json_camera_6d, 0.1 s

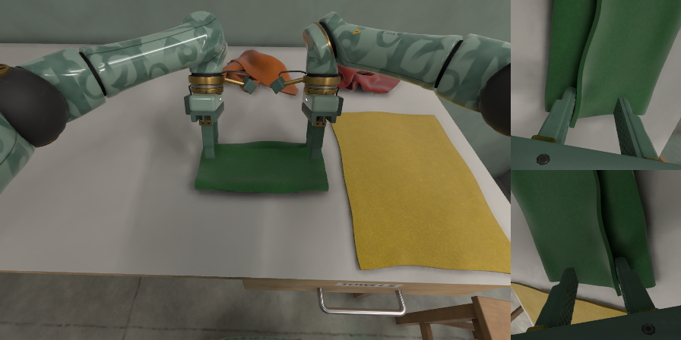R 127 -46 516, -1 90 44, 2 -44 90, 41. L -97 -48 518, -2 89 45, -2 45 -89, 41. Base. Head 0 54. Camera 1227, 0 -58 -81
{"right": {"position": [0.127, -0.046, 0.516], "rotation": [-1.000, -0.013, 0.013, 0.018, -0.441, 0.897], "gripper": 0.041}, "left": {"position": [-0.097, -0.048, 0.518], "rotation": [1.000, 0.023, -0.012, -0.021, 0.446, -0.895], "gripper": 0.041}, "base": [0.000, 0.000, 0.000], "head": [-0.001, 0.948]}

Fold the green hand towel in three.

{"right": {"position": [0.128, -0.058, 0.525], "rotation": [-1.000, -0.019, 0.014, 0.022, -0.549, 0.835], "gripper": 0.041}, "left": {"position": [-0.097, -0.060, 0.527], "rotation": [1.000, 0.022, -0.013, -0.023, 0.558, -0.829], "gripper": 0.041}, "base": [0.000, 0.000, 0.000], "head": [-0.001, 0.950]}
